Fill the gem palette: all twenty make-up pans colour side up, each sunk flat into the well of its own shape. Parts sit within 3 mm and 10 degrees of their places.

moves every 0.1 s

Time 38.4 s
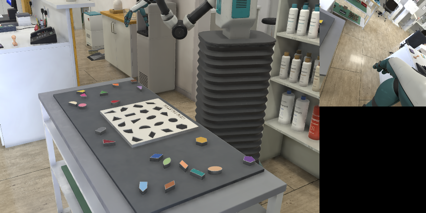C524 R473588733500600500401500490096t515488623i521606624m504606625r487607622l472604602e536601765

R501498499
hold
Ri501500500r500489501l500498501
Ri502500500m501500500r500458494l502476507
Ri502500500m502500500r502437467l506446496
Rm502500500r503450448l507439468
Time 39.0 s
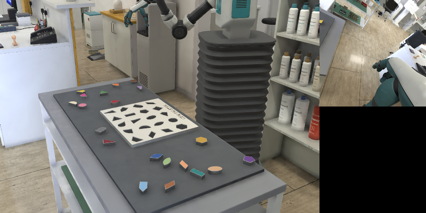C524 R473588733500600500401500490096t515488623i523605624m505606625r488562613l474576609e536601766

Rr502477457l505462455
Rl501489465
Rl500500486
Rr500500498l500502495
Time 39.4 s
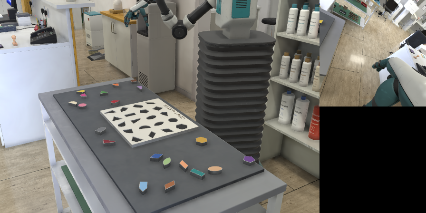C524 R473588733500600500401500490096t515488623i523606624m506606625r490539570l478538563e536601766

Rr500500498l500501497 B500504504
Rr500500498 B499514515
Rr500500498 B498527530
Rl501500499 B496539544
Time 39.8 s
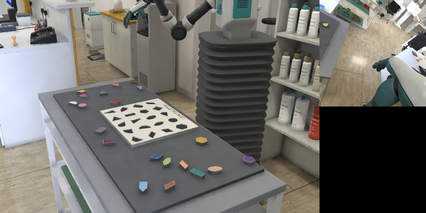C524 R472588723500600499401500485096t515488623i523606624m506606625r490539568l478539560e534602756

B495549554
Rr500501499 B494554560
B493556563
Rr500501499 B493554562
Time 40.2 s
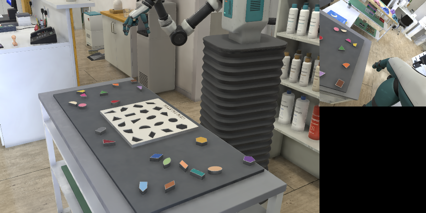C524 R477588675500600500405500468096t515488623i523606624m506606625r490540567l479539560e532602721

B494550557
R501499502 B495541547
B497530534
B499518520
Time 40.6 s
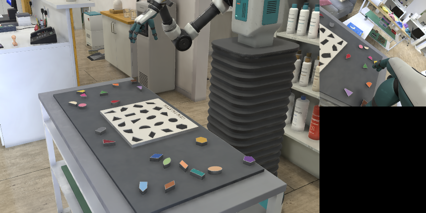C524 R488588639500600500411500454096t515488623i523606624m506606625r490540566l479539560e534601694

hold
hold
hold
hold
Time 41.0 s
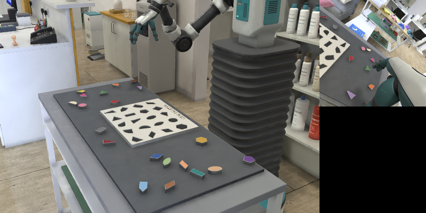C524 R488588638500600500412500453096t515488623i523606624m506606625r490540566l479539560e534601692

hold
hold
hold
hold
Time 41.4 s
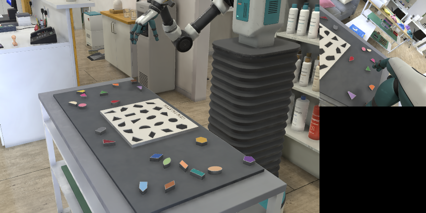C524 R488588637500600500412500453096t515488623i523606624m506606625r490540566l479539560e535602691

hold
hold
hold
hold
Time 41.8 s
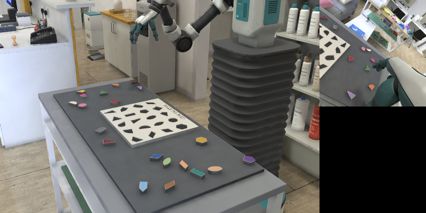C524 R488588638500600500412500453096t515488623i523606624m506606625r490540566l479539560e535601691

R502498498499500500500
R502499496498500500500
R503499493496500500500
R504499490494500499500
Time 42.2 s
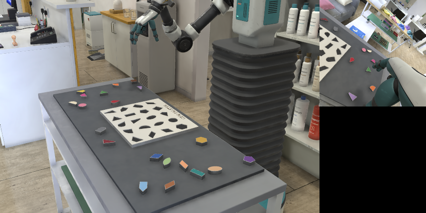C524 R488588636500600497412499453096t515488623i523606624m506606625r490540566l479539560e535602691

R504499487491500499500
R505500484489500498500
R507499481487500498500
R509498479485501497500
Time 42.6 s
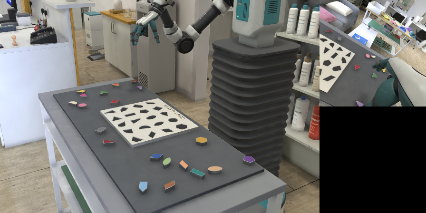C524 R490589629503598483411495454096t515488623i523606624m506606625r490540566l479539560e537604691

R510496477483501495500
R512495475480501493500
R514493473477501491500
R515490473475501490500
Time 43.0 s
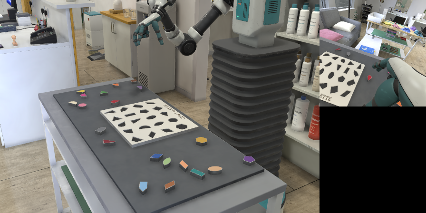C524 R494587619511590457410490457096t515488623i523606624m506606625r490540566l479539560e541607692

R517486474473502487500
R518483475471502484500
R518479478470503481500
R517475481468503478500
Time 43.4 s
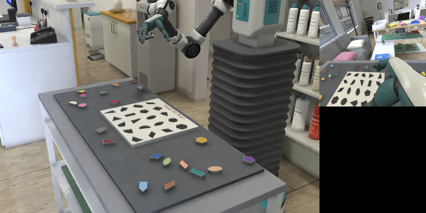C524 R501580607525562426407494463096t515488623i523606624m506606625r490540566l479539560e546611693

R515471486467503475500
R511468492465503471500
R507466498463503467500
R501466505462503464500
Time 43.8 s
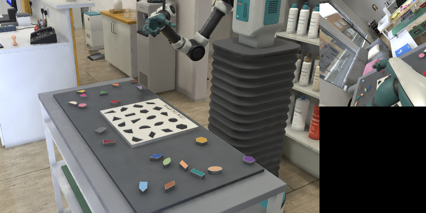C524 R506566603535509407407514466096t515488623i523606624m506606625r490540566l479539560e553615694

R494468513462503461500
R487471522461502459500
R479477529460502457500
R471485536459502454500
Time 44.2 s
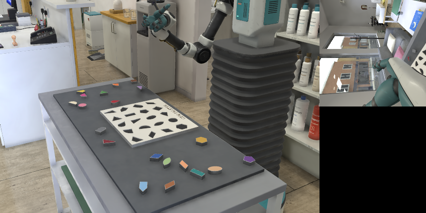C524 R500552612518444419422541453096t515488623i523606624m506606625r490540566l479539560e561619697

R465495543458503453500
R461506548458503453500
R459516551457504454500
R461522553456505456500
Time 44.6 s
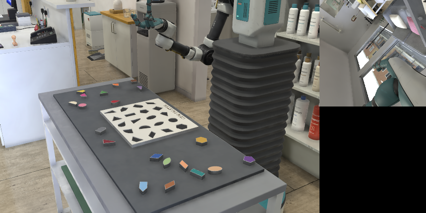C524 R482552633466413465451548428096t515488623i523606624m506606625r490540566l479539560e570623699

R466522552456507461500
R472519550456508466500
R479513546458510471500e511503485
R486508542460511476500e506501482
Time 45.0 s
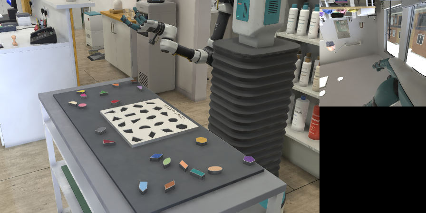C524 R468562655427435518460520410096t515488623i523606624m506606625r490540566l479539560e577624696

R492503538461511480500
R496504533462511481500
R499508528463510481500
R501514522464509481500
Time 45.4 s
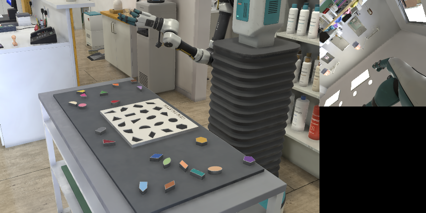C524 R465567671419477554448485416096t515488623i523606624m506606625r490540566l479539560e577624687

R501521514465507481500
R500529506466505479500
R499535498467503478500
R499541489469502477500
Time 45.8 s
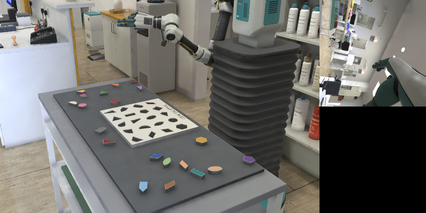C524 R465581675424528558435465432096t515488623i523606624m506606625r490540566l479539560e576623680

R499543482471501476500
R501544476473500475500
R503542473475499475500
R507540472478499475500
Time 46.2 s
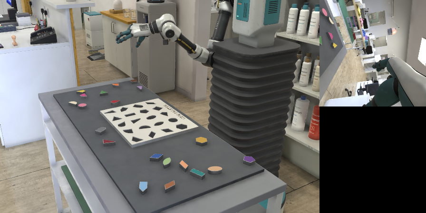C524 R465601666441570539423466446096t515488623i523606624m506606625r490540566l479539560e573621676

R510535472480499476500
R512531472482499477500
R513525474485499479500
R514521477487499480500
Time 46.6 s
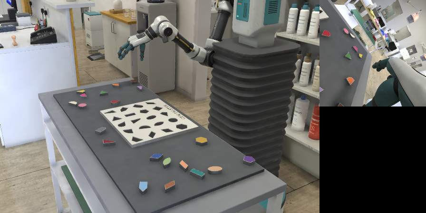C524 R470616654467593518415479452096t515488623i523606624m506606625r490540566l479539560e569619673

R515516479489499482500
R514513482491499484500
R513511484493499487500
R512507487495500489500
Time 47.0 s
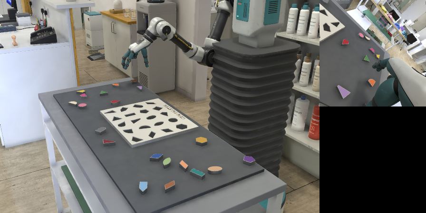C524 R476623646489599505412493453096t515488623i523606624m506606625r490540566l479539560e567618673

R510505490496500491500
R508503492497500493500
R506502495498499496500
R504499497499499498500
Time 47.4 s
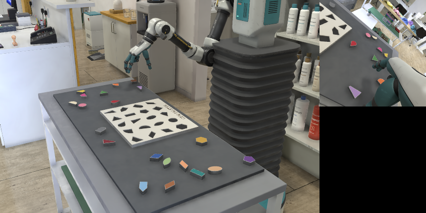C524 R480625642499600500412499453096t515488623i523606624m506606625r490540566l479539560e566617672

hold
R501498500
hold
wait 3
R502497499
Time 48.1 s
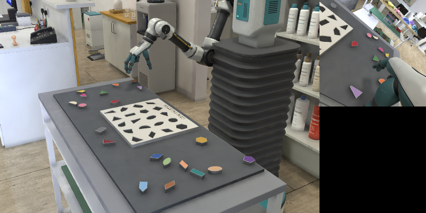C524 R480625642500600500412500453096t515488623i523606624m506606625r490540566l479539560e566617672

hold
R502497499
hold
hold
R502507500t500503501i500496501m500496500
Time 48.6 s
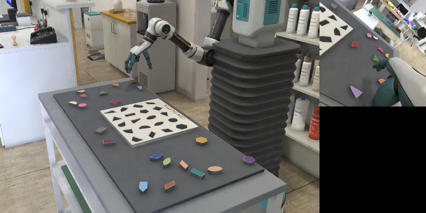C524 R480625642500600500412500453096t515488623i523605624m506606625r490540566l479539560e566617671

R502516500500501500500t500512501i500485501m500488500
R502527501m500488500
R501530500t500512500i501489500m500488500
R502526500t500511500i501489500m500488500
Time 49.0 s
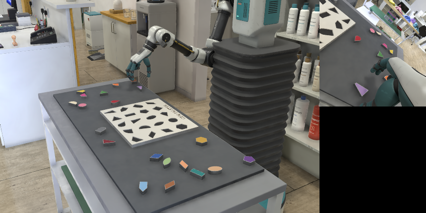C524 R481636642500600500411500454073t515502624i524589626m506591625r490540566l479539560e570619674

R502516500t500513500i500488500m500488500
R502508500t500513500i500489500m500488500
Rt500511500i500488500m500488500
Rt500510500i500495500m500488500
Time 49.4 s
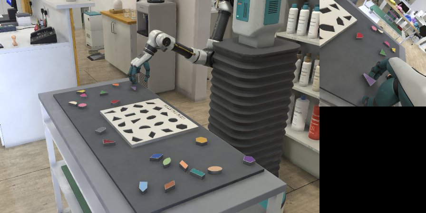C524 R481639642500600500411500454042t515517624i524574626m506576625r490540566l479539560e572620675

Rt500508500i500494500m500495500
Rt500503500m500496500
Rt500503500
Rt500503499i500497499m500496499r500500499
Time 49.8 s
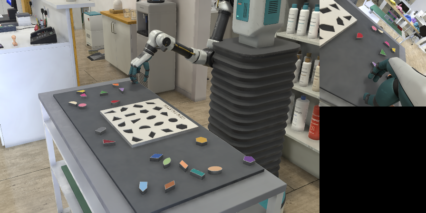C524 R481639642500600500411500454032t515523624i524570626m506570625r490540566l479539560e572620675

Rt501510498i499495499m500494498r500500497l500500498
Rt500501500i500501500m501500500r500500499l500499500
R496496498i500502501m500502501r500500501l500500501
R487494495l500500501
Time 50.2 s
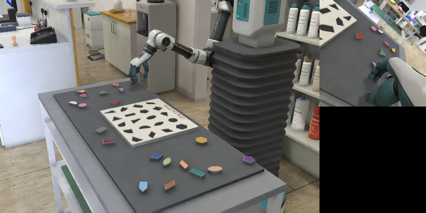C524 R480639642500600500411500454028t515525624i524570626m506569625r490540566l479539560e571620675

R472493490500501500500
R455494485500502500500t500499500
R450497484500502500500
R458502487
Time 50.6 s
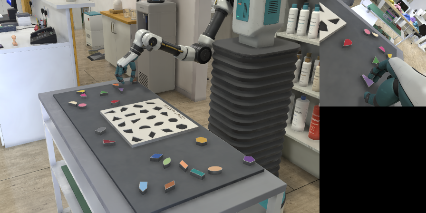C524 R463638637501600500411501455030t515524624i524570626m506569625r490540566l478539560e557614672

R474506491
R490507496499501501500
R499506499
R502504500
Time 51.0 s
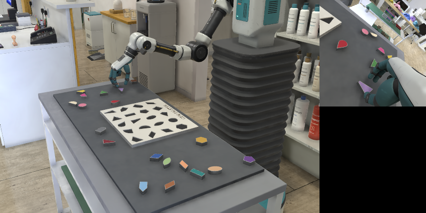C524 R458641635501600499410500456030t515524624i524570626m506569625r490540566l478539560e552611672

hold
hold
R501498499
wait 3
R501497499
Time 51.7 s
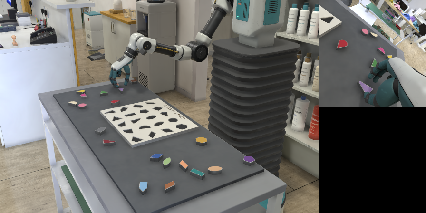C524 R458641635500600499410500456030t515524624i524570626m506569625r490540566l478539560e552611672

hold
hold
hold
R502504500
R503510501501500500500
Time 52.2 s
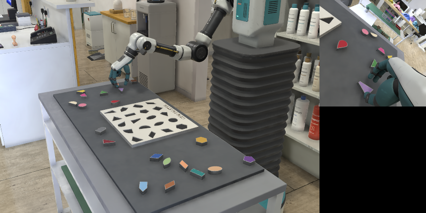C524 R458642635500600499410500456030t515524624i524570626m506569625r490540566l478539560e552611671

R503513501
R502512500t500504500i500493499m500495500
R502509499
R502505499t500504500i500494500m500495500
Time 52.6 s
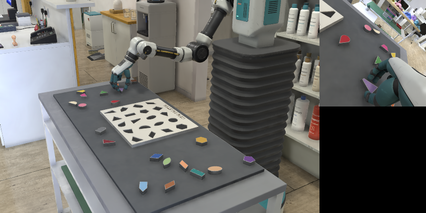C524 R458647635500600500410501456023t515527624i524565625m506566625r490540566l478539560e553611672

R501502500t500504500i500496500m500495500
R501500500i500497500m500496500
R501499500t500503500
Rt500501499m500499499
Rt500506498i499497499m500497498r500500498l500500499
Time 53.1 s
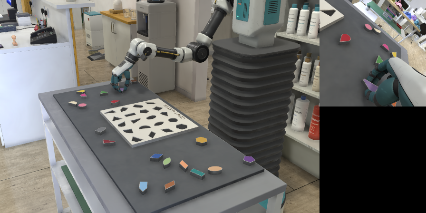C524 R458648635500600500410501456017t515530624i524561625m506562625r490540566l478539560e553612672

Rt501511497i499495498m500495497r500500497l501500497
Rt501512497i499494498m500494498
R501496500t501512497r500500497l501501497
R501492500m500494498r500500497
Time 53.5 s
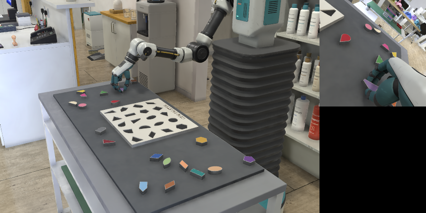C524 R458648635501600500410501456014t515531624i523560625m506561625r490540562l479540556e553612672

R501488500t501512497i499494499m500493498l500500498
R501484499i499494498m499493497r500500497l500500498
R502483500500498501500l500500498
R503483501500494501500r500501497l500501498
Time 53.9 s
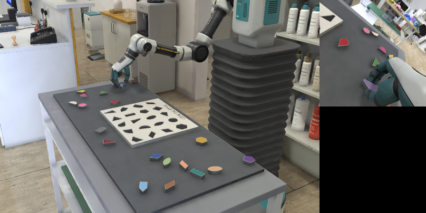C524 R458642635500600500411500454014t515531624i523559625m506561625r490540559l479540554e553611672

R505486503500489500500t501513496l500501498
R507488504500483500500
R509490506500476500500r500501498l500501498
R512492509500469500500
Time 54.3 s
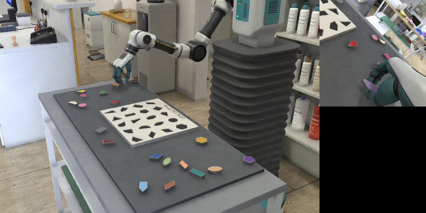C524 R461638637500600500426500432013t515531624i523560625m506561625r490541557l478541551e551611676

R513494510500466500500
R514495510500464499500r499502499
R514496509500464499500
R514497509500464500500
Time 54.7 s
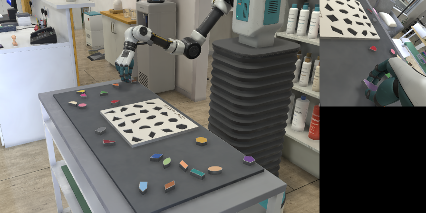C524 R466637641500600501467501406013t515531624i523560625m506561625r490543556l478542551e545610686

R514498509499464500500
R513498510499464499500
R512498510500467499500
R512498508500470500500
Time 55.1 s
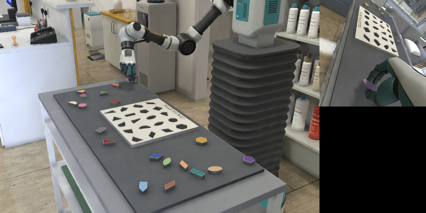C524 R471637645500600500514500401013t515531624i523560625m506561625r490543556l478542551e539605690

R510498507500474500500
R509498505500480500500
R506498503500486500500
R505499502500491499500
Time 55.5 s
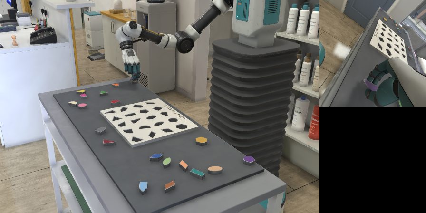C524 R473637647500600500539500408013t515531624i523560625m506561625r490543556l478542551e536603689

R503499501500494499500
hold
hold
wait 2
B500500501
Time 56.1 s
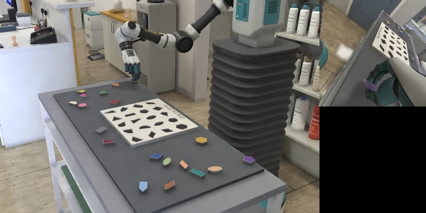C524 R474637647501600499543499410013t515531624i523560625m506561625r490543556l478542551e535602688

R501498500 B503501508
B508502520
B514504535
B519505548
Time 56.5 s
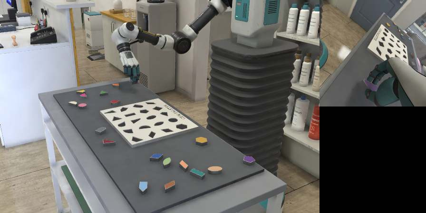C524 R472637634500600499549499413013t515531624i523560625m506561625r490543556l478542551e531601681

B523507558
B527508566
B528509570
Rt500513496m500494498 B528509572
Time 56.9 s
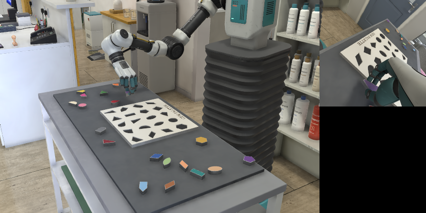C524 R471637595501600500566499425013t515531624i523560625m506561625r490543556l478542551e520601655

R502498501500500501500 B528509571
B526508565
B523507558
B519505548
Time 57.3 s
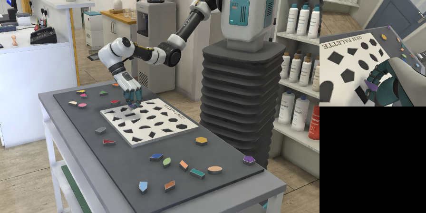C524 R479637560500600500579500439013t514531624i523560625m506561625r490543556l478542551e515602627

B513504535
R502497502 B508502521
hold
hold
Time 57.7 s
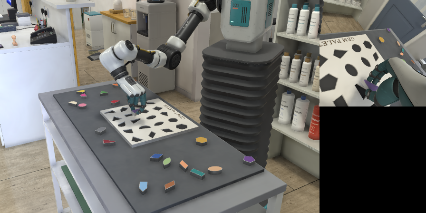C524 R482637551500600500582500443013t514531624i523560625m506561625r490543556l478542551e515602617

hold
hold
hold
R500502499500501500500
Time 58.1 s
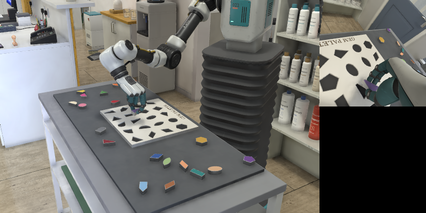C524 R482637551500600500582500443013t514531624i523560625m506561625r490543556l478542551e515602617

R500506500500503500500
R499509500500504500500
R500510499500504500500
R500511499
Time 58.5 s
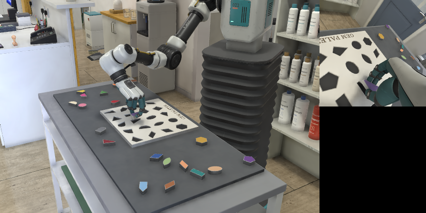C524 R481641551501600500579500439013t514531624i523560625m506561625r490543556l478542551e515602618

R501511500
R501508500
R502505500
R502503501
